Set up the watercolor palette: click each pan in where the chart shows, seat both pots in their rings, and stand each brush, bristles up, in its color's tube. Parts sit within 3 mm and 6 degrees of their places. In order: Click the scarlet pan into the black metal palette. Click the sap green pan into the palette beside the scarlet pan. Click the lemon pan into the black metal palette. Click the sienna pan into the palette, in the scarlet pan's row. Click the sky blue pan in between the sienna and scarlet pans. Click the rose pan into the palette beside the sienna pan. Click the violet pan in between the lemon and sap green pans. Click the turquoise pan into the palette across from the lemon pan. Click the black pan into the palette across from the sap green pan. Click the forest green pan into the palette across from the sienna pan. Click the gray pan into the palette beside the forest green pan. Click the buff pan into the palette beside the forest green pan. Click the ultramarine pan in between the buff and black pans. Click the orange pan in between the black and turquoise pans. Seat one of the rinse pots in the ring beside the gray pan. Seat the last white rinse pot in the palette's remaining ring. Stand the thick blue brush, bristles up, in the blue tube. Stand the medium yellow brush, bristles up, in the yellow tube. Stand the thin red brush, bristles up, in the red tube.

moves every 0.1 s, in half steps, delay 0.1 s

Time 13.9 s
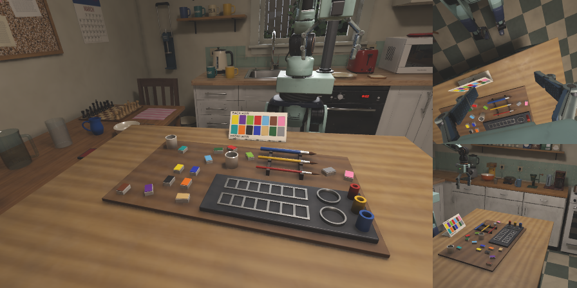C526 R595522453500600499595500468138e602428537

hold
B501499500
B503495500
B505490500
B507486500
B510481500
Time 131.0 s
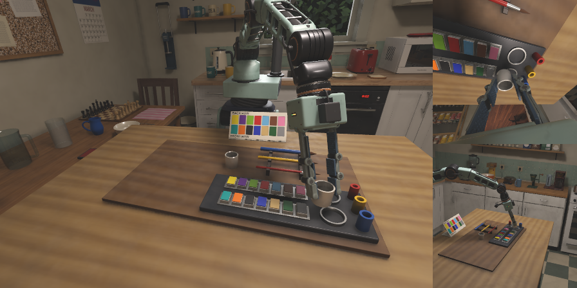C526 R555570343509591460598500522039e538486455

hold
hold
hold
R500506500
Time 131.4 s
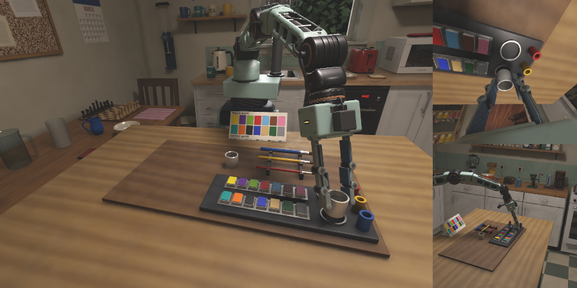C526 R558572339509591459598500522039e541493453

R500514500
R500516500
R500514500
R500510500
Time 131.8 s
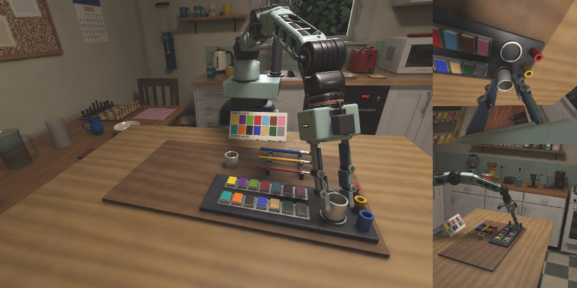C526 R558574339509591459598500522039e541494453

R500510500
R500508500
R500508500
hold
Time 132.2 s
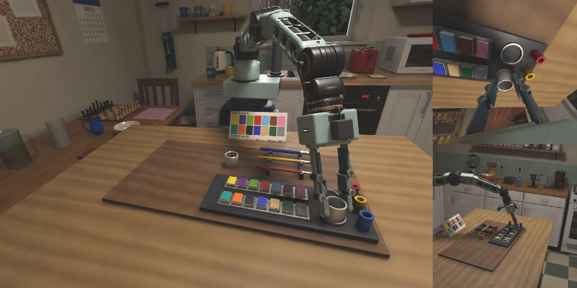C526 R559577339509591459598500522039e541495453

hold
R500504500500500500511
hold
hold
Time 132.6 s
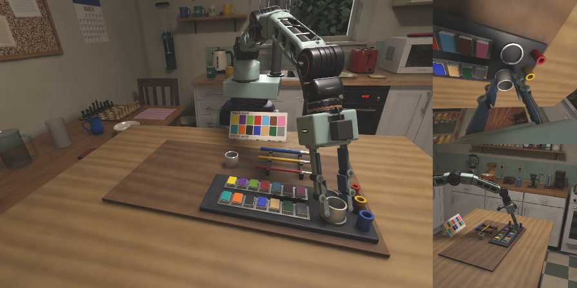C526 R558577339509590458598500522039e541494453

R500500500
R498484502
R495456505
R483436521502498500500
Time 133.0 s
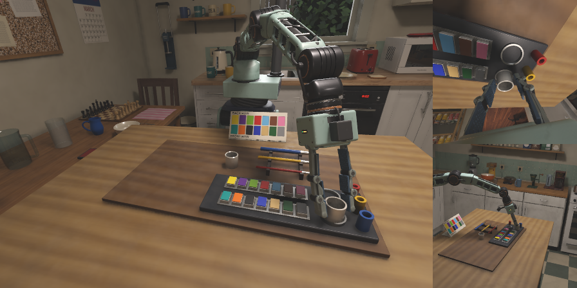C526 R558576339509591459598500522050e540494453

R463436547506494501500
R442456569508492502500
R433484580508490502500
R430500585508490502500
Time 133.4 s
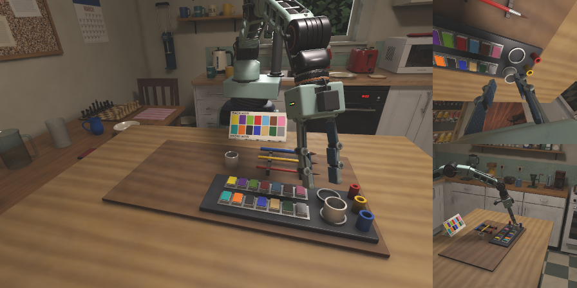C526 R551564348510592461597500525050e535477459

R430508587508490502500
R430508587508490502500
R428510587510490502500
R428508585510490502500
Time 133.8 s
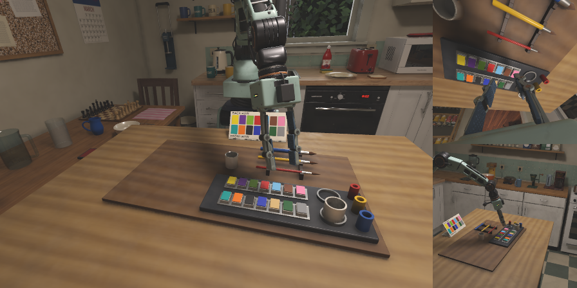C526 R536565367511593466595501532050e523463469

R428508585510490502500
R430510587508490502500
R430512585508490502500
R439516575508490502500
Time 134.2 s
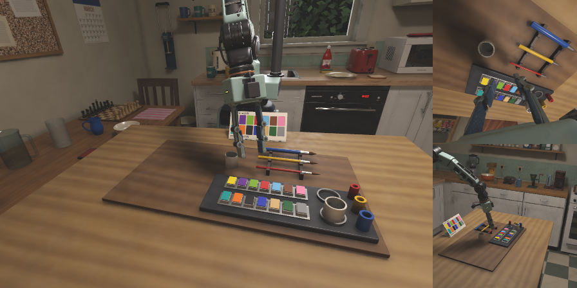C526 R520567385511595472592501539050e513455479

R453522555508492502500
R472520535
R489510514
R497502503
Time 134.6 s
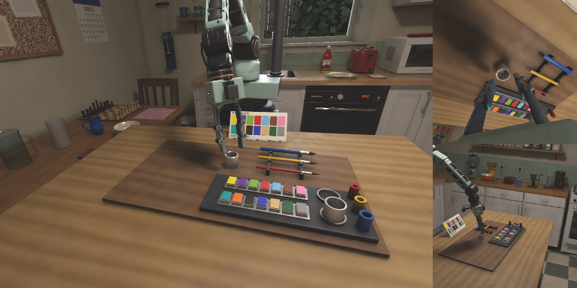C526 R509571397512596476590500544050e507452485

hold
hold
R500514498
R500530498
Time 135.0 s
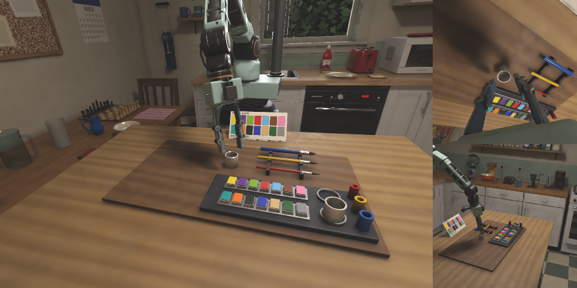C526 R509571398512597477590500544050e507452485

R500542500
R500544500
R500528500
R498510500
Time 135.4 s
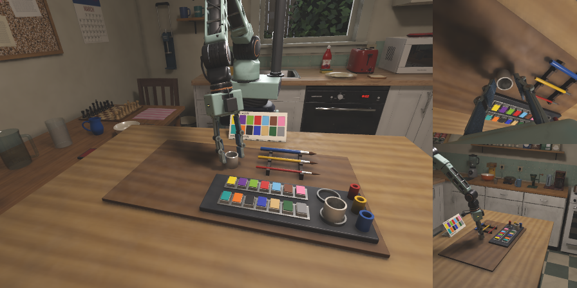C526 R509580398512597477590500544050e505456481

hold
R500500500500500500460
R500500500500500500460
R500500500500500500460
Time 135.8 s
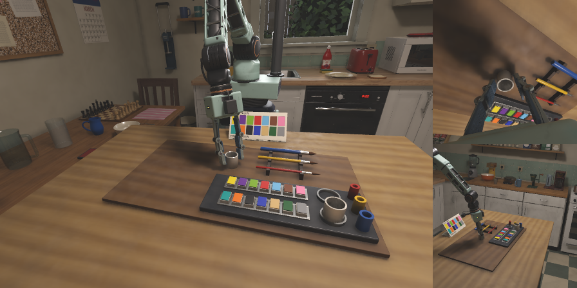C526 R509581398512597477590500544045e505457481

R500498500500500500460
hold
hold
R502496498
